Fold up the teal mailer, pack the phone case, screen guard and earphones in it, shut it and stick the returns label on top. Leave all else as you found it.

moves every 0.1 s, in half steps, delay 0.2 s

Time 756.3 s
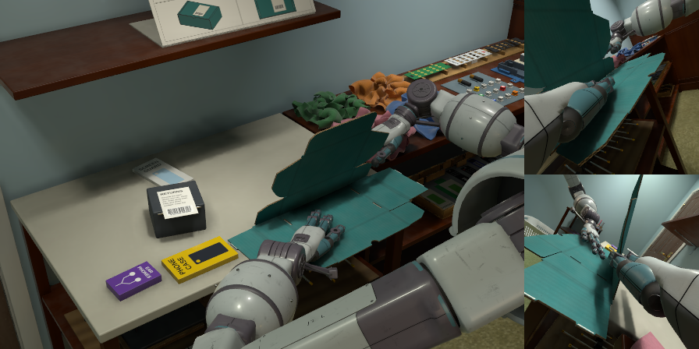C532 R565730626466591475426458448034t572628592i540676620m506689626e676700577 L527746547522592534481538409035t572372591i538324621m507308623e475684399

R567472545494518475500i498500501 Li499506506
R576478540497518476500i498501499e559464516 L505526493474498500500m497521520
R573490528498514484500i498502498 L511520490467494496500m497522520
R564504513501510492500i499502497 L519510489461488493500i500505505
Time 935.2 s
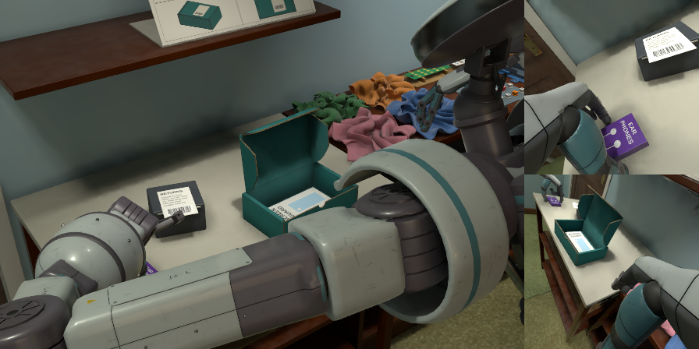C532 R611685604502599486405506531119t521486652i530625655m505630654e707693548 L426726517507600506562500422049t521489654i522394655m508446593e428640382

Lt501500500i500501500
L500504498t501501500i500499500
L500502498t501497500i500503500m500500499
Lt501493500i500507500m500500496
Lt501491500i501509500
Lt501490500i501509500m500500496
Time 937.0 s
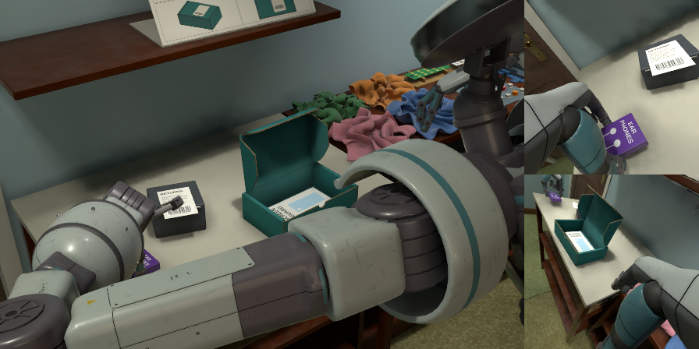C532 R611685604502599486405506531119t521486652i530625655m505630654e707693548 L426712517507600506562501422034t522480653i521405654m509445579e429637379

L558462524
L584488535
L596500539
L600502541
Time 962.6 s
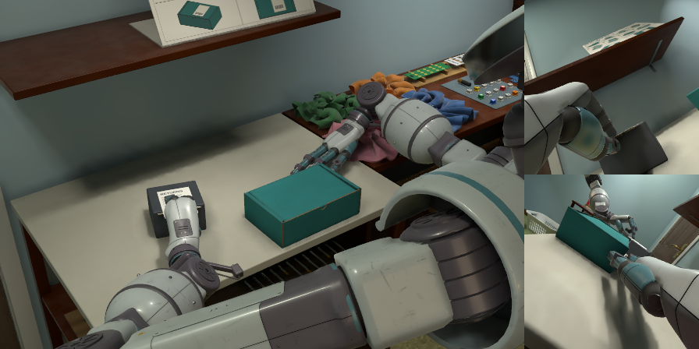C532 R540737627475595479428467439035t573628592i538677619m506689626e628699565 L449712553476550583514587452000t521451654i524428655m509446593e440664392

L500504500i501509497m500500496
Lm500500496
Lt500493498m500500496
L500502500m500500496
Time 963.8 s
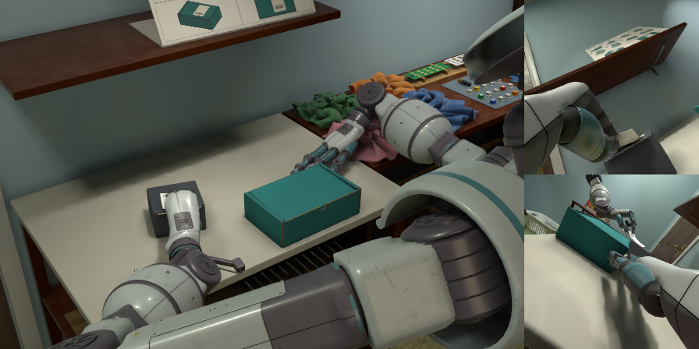C532 R540737627475595479428467439035t573628592i538677619m506689626e628699565 L450702548476550583514587452000t522449652i525433654m509445579e440658385

L512440472
L519436475e502468471
L546450496500496500500e496482503
L573470518500492500500e493510539
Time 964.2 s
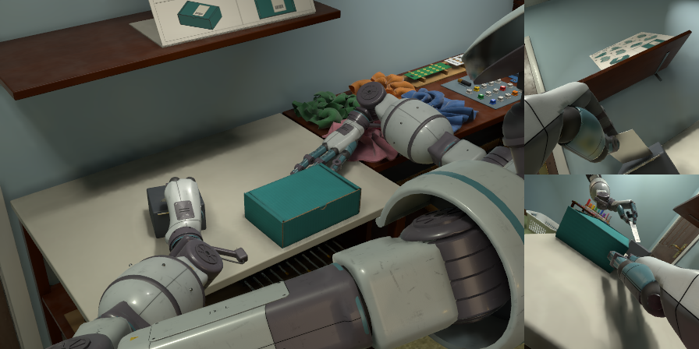C532 R540737627475594479428467439035t573628592i538677619m506689626e628699565 L452691542476550583514587452000t522449652i525433654m509445579e440652377

L590490538500488500500e490532572
L595498547500488500500e491540596
L600502549500488500500e497548609
L601500547500488500500e504552617
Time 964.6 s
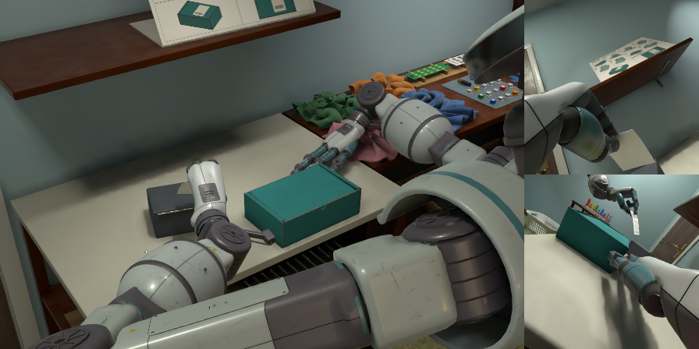C532 R540737627475595479428467439035t573628592i538677619m506689626e628699565 L468685546470550582517587453000t522449652i525433654m509445579e438657391

L601502547500486500500e513560623
L601502547500486500500e522560628
L600502549500488502500e532558631
L600502549500488502500e540556632
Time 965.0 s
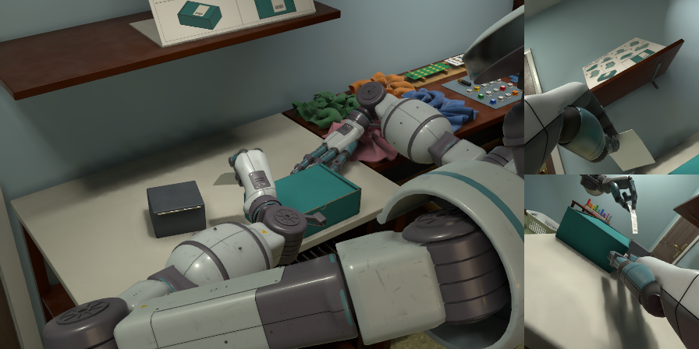C532 R540737627475595479428467439035t573628592i538677619m506689626e628699565 L489685556463550578522587455000t522449652i525433654m509445579e441669417

L599502547500488500500e553556632
L599502547500486500500e562554631
L599502547500486500500e572550627
L595502543500488500500e574542613
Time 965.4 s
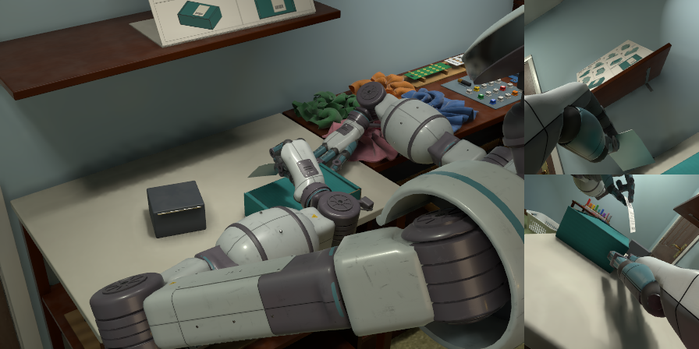C532 R540737627475595479428467439035t573628592i538677619m506689626e628699565 L508686565457550575525587457000t522449652i525433654m509445579e448678438

L558500528
L519500509
hold
hold
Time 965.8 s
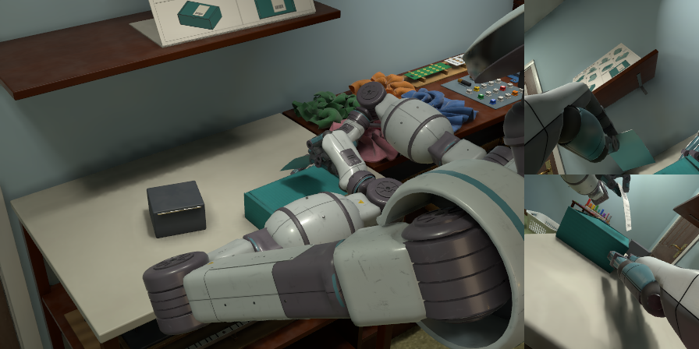C532 R540737628475594479428467439035t573628592i538677619m506689626e628699565 L526686573451550571528587459000t522449652i525433654m509445579e462686460

hold
hold
hold
L500498500
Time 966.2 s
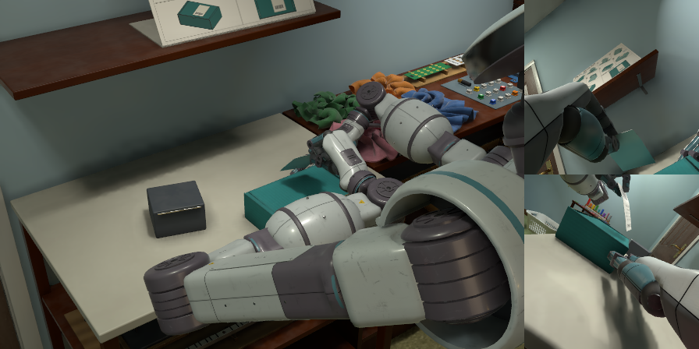C532 R540737627475595479428467439035t573628592i538677619m506689626e628699565 L525686573451550572528587459000t522449652i525433654m509445579e462686460

hold
hold
hold
R514476510502502498500 L495516509
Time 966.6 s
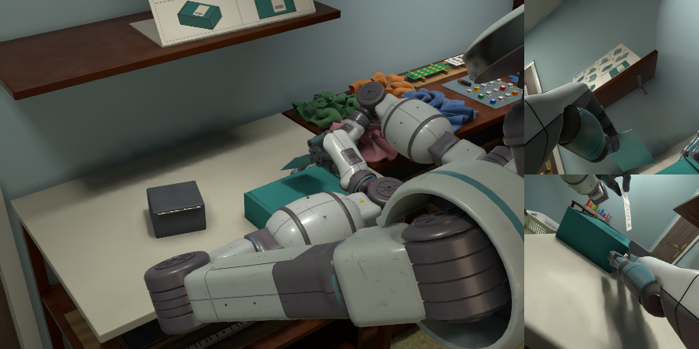C532 R540737627475595479428467439035t573628592i538677619m506689626e628699565 L525686573451550572528587459000t522449652i525433654m509445579e462686460

R527448519505504495500 L490534514
R530422510513508492500 L495542509e505514495
R527410490518512487500 L504542497e505514495
R524404472524514487500 L510540486e507518493
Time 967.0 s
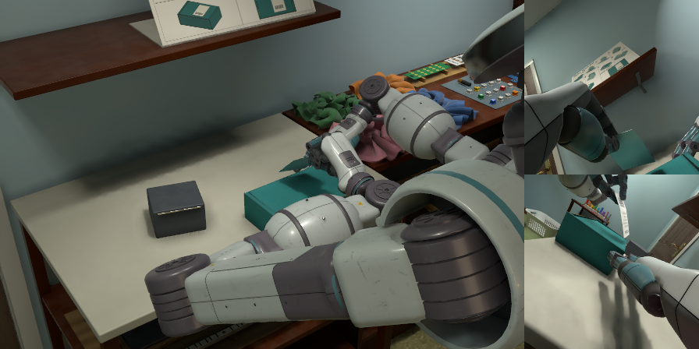C532 R544729630477596483425471440035t573628592i538677619m506689626e633698566 L524690575451550571528587459000t522449652i525433654m509445579e463688459

R516410457529512488500 L511538480e509522491
R503438435527506492500e557516488 L511538480t502494498i500507498m500499499e509522491
R491462420526500496500e546522482 L510536484e509518491
R486484425522498499500 L509532489e507514495
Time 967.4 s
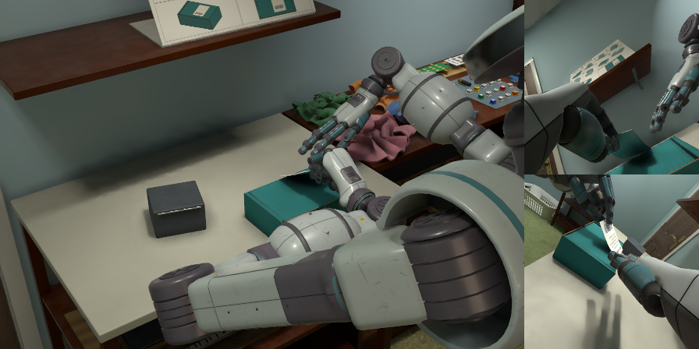C532 R548710623486599504418491444035t573628592i538677619m506689625e646701565 L526699572451550572528587459000t522449652i525433654m509445579e464693457

R481500438516498500500 L507524493
R476520455508498499500 L503514495
R473534467
R481540482
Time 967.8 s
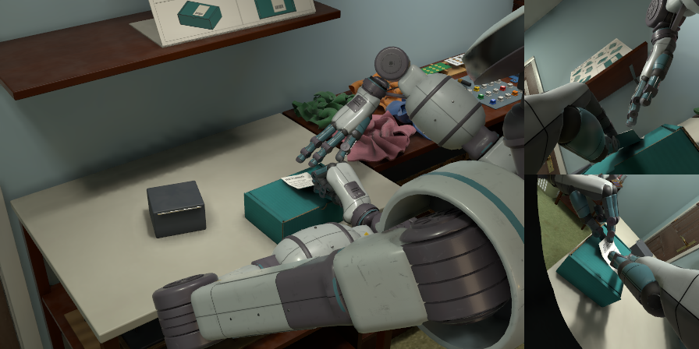C532 R545708609487597520418501443035t573628592i538677619m506689625e651706560 L528705570451550572528587459000t522449652i525433655m509444578e465695456

R491540493
R498538498
R500536500
R500532498
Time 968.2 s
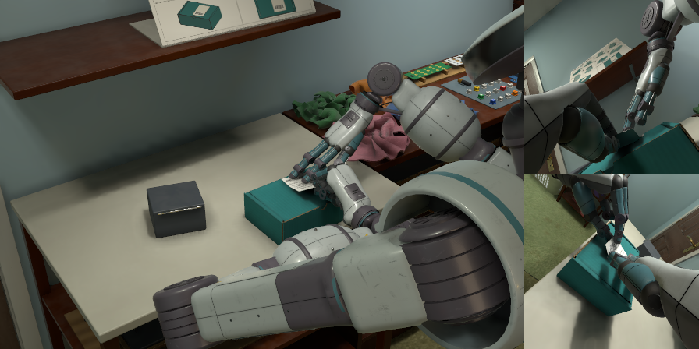C532 R542715606487597519418501442036t573628592i537678618m506690624e651710557 L528705570451550572528587459000t522449652i525433655m509444578e465695456

Ri502498503
Rm502497504
Ri504497505
Ri504495506m502496505
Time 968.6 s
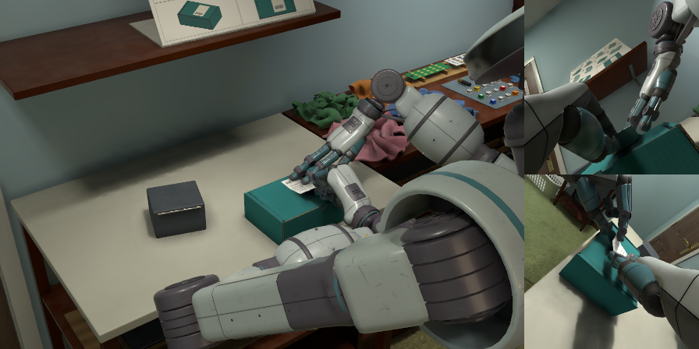C532 R542718606483597517418496442038t573628592i535681614m505693621e651711556 L528705570451550572528587459000t522449652i525433655m509444578e465695456

Ri504494507m502495506
Ri505494507m502495507
Ri505492509m502494507 L498500500
Ri505492509m502493509
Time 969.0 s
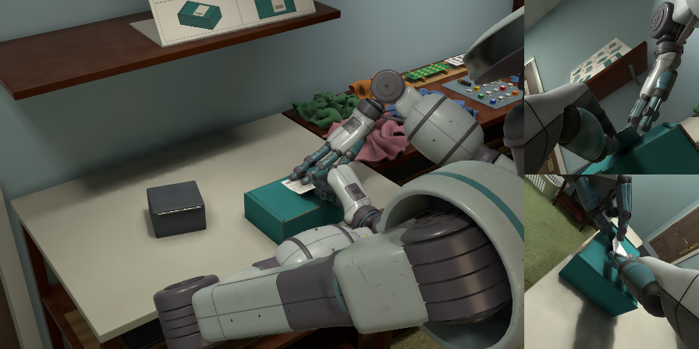C532 R542718605483597516418495443039t573628592i536681614m506693622e651711556 L528705569451550572528587459000t522449652i525433655m509444578e465695456

Ri504491510m502493508
Ri504491510m502493509
Ri504491510m501494508
Ri504491510m501492508 Lt501497499i501504499
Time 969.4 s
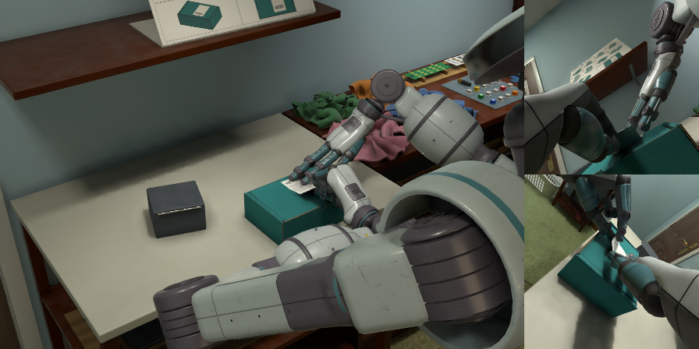C532 R541718605483597516418495443037t573628592i537680616m507692624e651711556 L528705569451550572528587459000t523449652i525433655m509444578e465695456

Ri504490511m501490511 Lt500499500i500500501
Rm501488512 Lt500501500i500499500
Ri504491510m501494505
Rm501496504 Lt500501500i500499499
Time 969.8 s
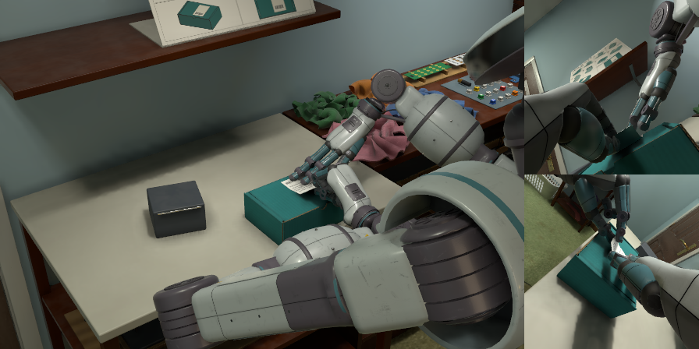C532 R541717605482597516418494443035t573628592i537678619m507689627e651712556 L528705569451550572528587459000t523450653i525432655m509444578e465695456

Rm501496502
Rm501496502 Lt499500499
Ri504493508
Ri504493508m501495504 Lt499502499i499497500
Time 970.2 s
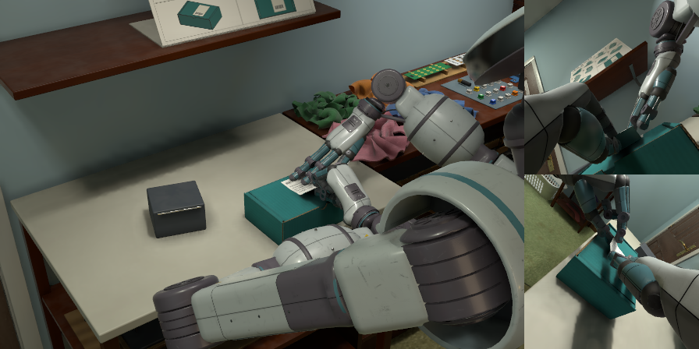C532 R541717605481597516418494443035t573628592i538677619m507690626e651712556 L528705569451550572528587459000t523452653i525432654m509444578e465695456

Ri504493507m501496503 Lt499506499i499494500m500500502
Ri504491509m501497503 Lt499507500i499494500m500502509
Ri504492509m500498503 Lt498506500i499495500m500501506
Ri504491509m500499502 Lt498504501m500501509
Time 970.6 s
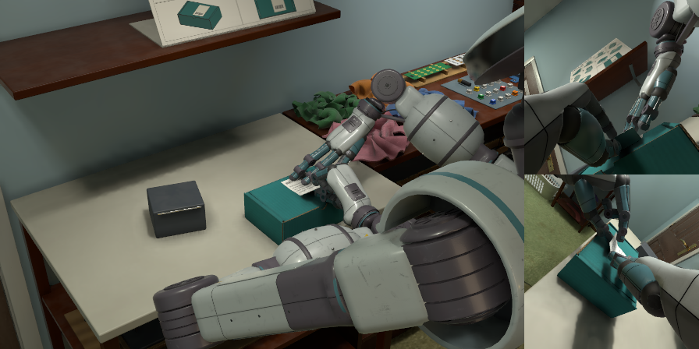C532 R541718605482597516418494443036t573628592i538679618m507689624e651711556 L528705569451550572528587459001t522457652i524428654m509444579e465695456

Rm500498503 Lm500500506
Ri504489510m500496505 L498498500496500499500t499503500i500498500m500500507
Ri504489511 L500496498491500495500m500500503
Rm501495506 L501490496484498488500m500500502
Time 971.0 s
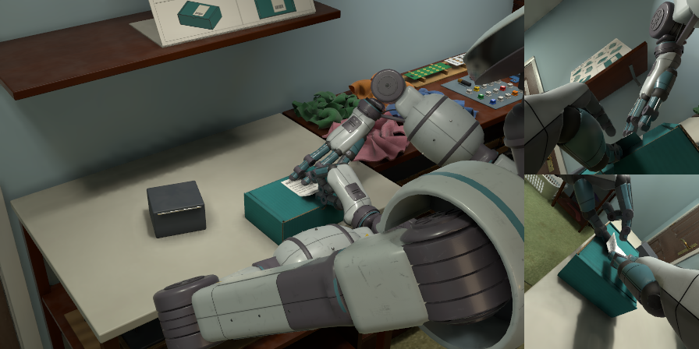C532 R541718605483597516418495443036t573628592i538679617m506690624e651711556 L528705569451550572528587459006t521462653i524424654m509446589e465695456

Ri503489511m501495506 L505486493477500483500t498499500e497490506
Rm500495507 L509480491473500481500e495484509
Ri500489512m499494507 L508478487471500480500t498497500e497486510
Rm498493508 L515480480473500481500t498496499m500500501e501492510
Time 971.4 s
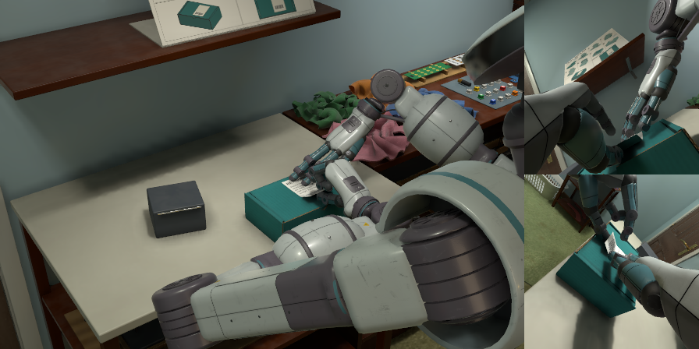C532 R541718605482597516419494442036t573628592i541678617m508690624e651711556 L528704568456563564536578448011t522466654i524423654m509446592e464693457

Ri498489512 L526484466478500485500t498494498e503500510
Ri497488513m498493508 L532484457482500488500t499494498e507504509
Ri496488513 L528494458484500490500t501498500e509508509
Ri496488513 L520500471487500492500e507506507
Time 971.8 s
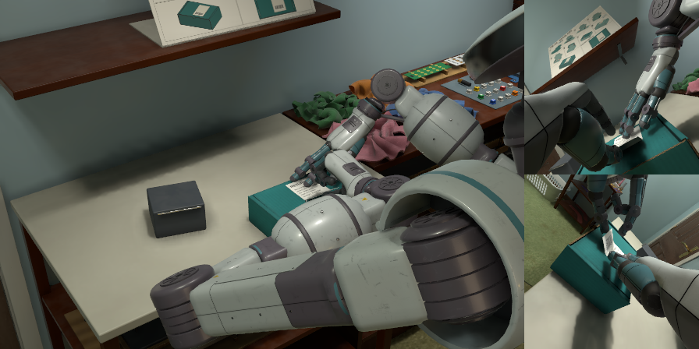C532 R541717605481597515420494441035t573628592i543678618m507690626e651711556 L533701562464578552544563436006t520461653i524423654m509446593e465693459

Ri495488512
Ri494488512 Lt501501500
Rm500494506 L499502504
Ri494488512
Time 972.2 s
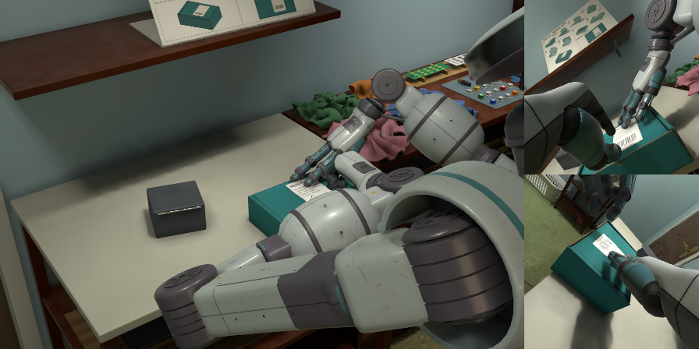C532 R541717605481597515420494441035t573628592i541678619m506689626e651711556 L536700557468583546547556432006t521460653i524423654m509446593e466693459

Ri494488512 L506508483495500497500
Rm501495505 L515518449489502491500
L518526439486502490500e500520474
L510532456489500493500e499514478
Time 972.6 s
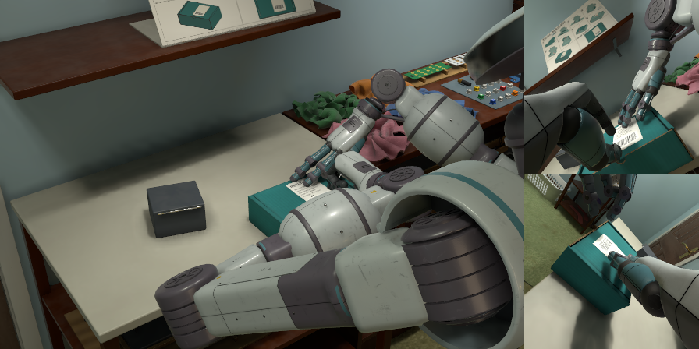C532 R541717605481597515420494440035t573628592i538677619m505689626e651711556 L538701553469584544548554431006t521461653i524423654m509446593e467696457

L501548478491500495500e498516474
L495572493493500495500e497522464
Rm501495505 L488574504494500497500e497518466
Rm502496505 L484552516e495508478
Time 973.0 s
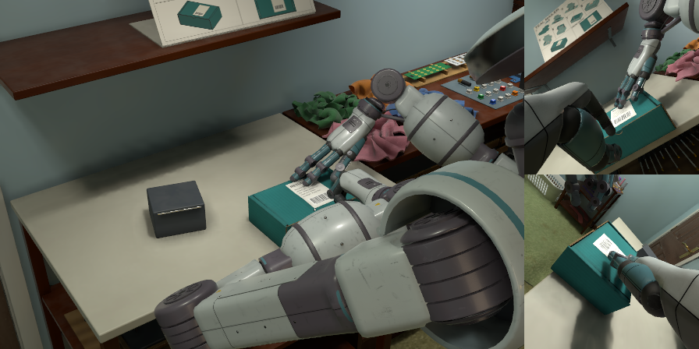C532 R541717604481597516420494440035t573628592i537677619m505689626e651711556 L540710544474589539550546427006t521461653i524423654m509446593e466700451

L481530525e494500489
Ri496489511 L480520529e493498493
L483512525e494496497
hold
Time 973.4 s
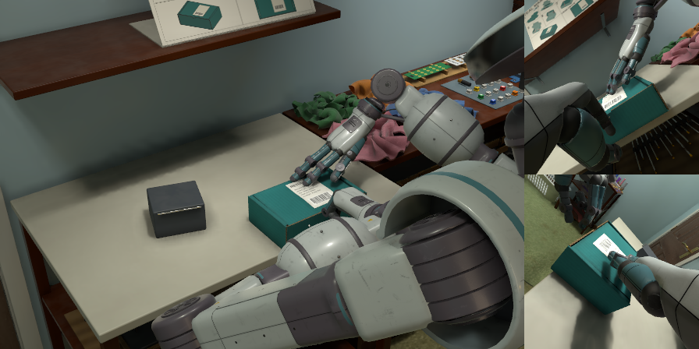C532 R542717605481597516420494441035t573628592i537677619m506689626e651711556 L537720547475590536550544426006t521461653i524423654m509446593e465700448

Ri497489511
hold
hold
Ri498489511 L499504504
R501520506
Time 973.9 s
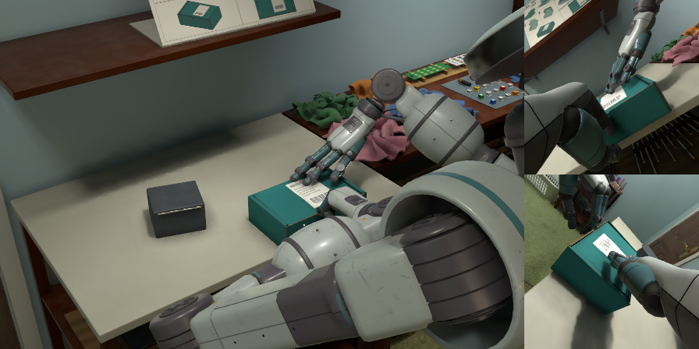C532 R541717605482597516420494441035t573628592i536677619m506690626e651711556 L535720549475590537550544426006t521461653i524423654m509446593e465700448

R507520495m502495504
R516518482i499489511
R521518475m504496504
R522518473i502490510 Li500500501
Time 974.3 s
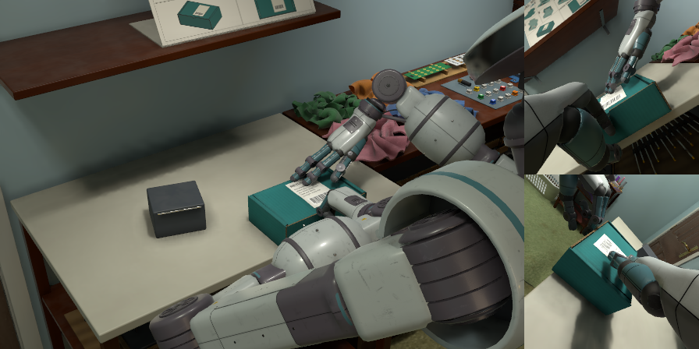C532 R543717603482597516419495442034t573628592i532676620m504689626e653712555 L535721550475590537550544426006t521461653i524423654m509446593e465700448

R524518470i507491510m505496505
R524518468i509491509 Li499499501
R522516469i511492509
R522518469i512492508m504496505
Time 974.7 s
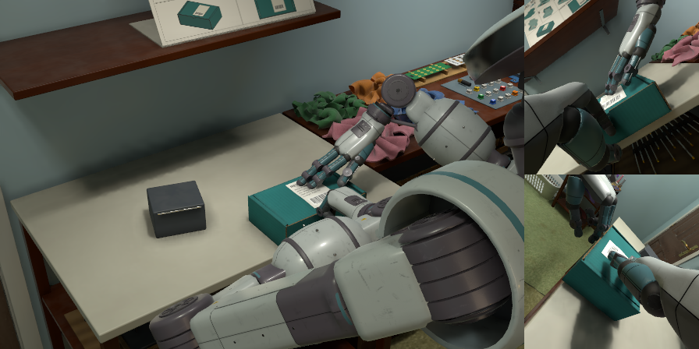C532 R547717598483597517417495444034t573628592i529676621m505689626e658714553 L535721550475590537550544426006t521461653i524423655m509446593e465700448

R522518469i512493508m504497504
R522516471i509493507 Li500500499
R515516480i510493507m504497503
Ri510492507
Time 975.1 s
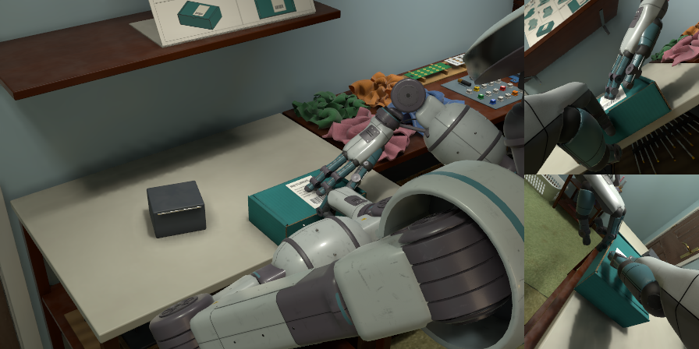C532 R551717591483597517417495444034t573628592i535676621m507689627e665716549 L535721550475590537550544426006t521461653i523423655m509446593e465700448

Rm503497503
Ri510493506
R504516497
R510514486m502497503 Li500499501
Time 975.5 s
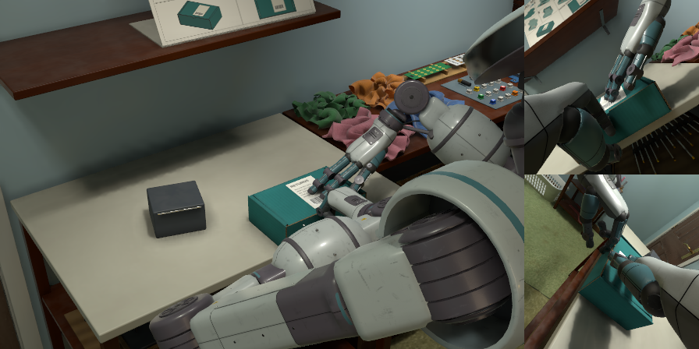C532 R552717590483597516417495444034t573628592i537676621m507689626e665716549 L535721550475590537550544426006t521461653i524424654m509446593e465700448

R515508478i507493506
R512484482i506494506
R505460493i505494506m502498502
R505454503i503495505m500501500 L495500507i500499500
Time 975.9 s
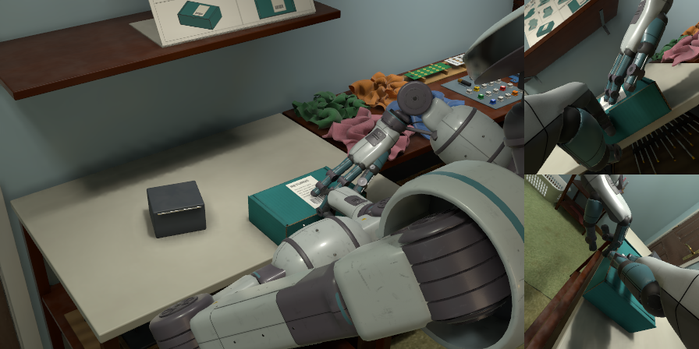C532 R554716587484597517417497444032t573628592i543673623m508687628e667715548 L535721550475590537550544426006t521461653i524423655m509446593e465700448

R509462507i495504496m498503497 L490500514
R516474510i493507494 L488500518
R520482511i493507493m498501498 L490500516i499498500
R522486515 L500498498502500500500
